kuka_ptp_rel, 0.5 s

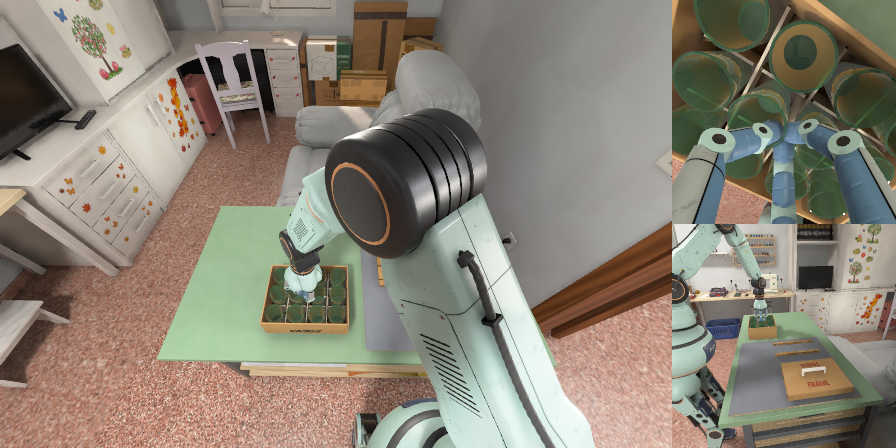R joints -40 38 111 2 25 124, 348 322 887, -1 7 -100, 6 -100 -7, 0, tips 0 -9 146, 6 4 145, -6 3 145. Torso joints 320. Base. Camera 45 214 1567, 64 4 -77, 6 -100 0

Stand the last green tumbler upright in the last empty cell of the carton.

PTP_REL {A1 -0.09, A2 1.49, A3 -1.05, A4 -0.35, A5 0.51, A6 -1.71}
SET_thumb({thumb_x -0.5, thumb_y -6.5, thumb_z 4.0})
SET_index({index_x 6.5, index_y 4.1, index_z 5.2})
SET_middle({middle_x -5.7, middle_y 5.3, middle_z 4.1})
